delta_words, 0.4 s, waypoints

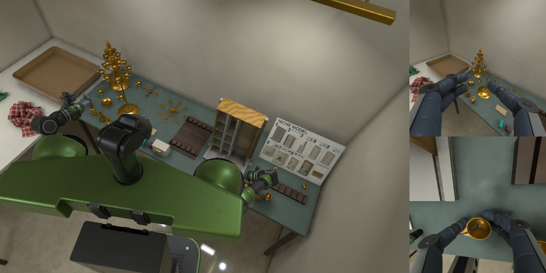R 348 1449 640, -11 99 11, 90 14 -41, 27, tips 0 -24 145, 12 16 146, -12 24 146. L -512 901 797, -12 35 93, 99 1 13, 34, tips 0 26 145, 12 -25 147, -12 -25 146. Base. Camera 2276, 5 83 56, 100 -6 0

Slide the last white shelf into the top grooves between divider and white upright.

R left 1 up 1 tipaway 0 open 6t500496500i500504500m500504500 L right 0 tipaway 0 close 1t500500500i500500500m500500500 B500500500
